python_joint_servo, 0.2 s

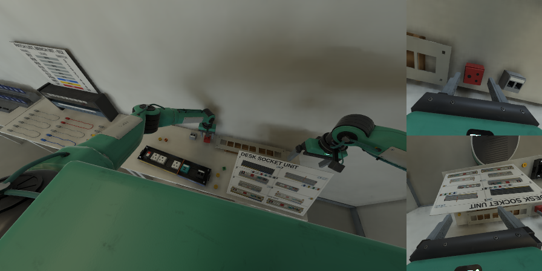R joints 86 70 -100 125 -99 80 -125, 449 -333 343, -1 0 -100, 0 100 0, 110. L joints 62 14 -101 51 79 -60 45, 668 124 52, 0 -1 -100, -5 100 -1, 66. Torso joints 877. Base. Head 14 55. Camera 126 16 857, 55 14 -82, 24 -97 0
right.servo_j([1.497, 1.227, -1.738, 2.177, -1.726, 1.393, -2.176])
right.gripper.move(0.110)
left.servo_j([1.089, 0.242, -1.764, 0.882, 1.381, -1.039, 0.784])
left.gripper.move(0.066)
torso.move(0.877)
base.move(0.000, 0.000, 0.000)
head.move(0.246, 0.962)

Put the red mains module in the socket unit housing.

left.servo_j([1.062, 0.215, -1.763, 0.828, 1.368, -1.014, 0.764])
